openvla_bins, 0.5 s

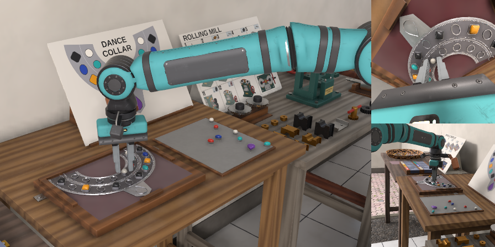R -147 101 1151, -1 90 43, -97 9 -21, 19. Camera 1450, 1 -90 -43

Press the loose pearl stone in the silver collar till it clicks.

128 127 127 128 128 128 0
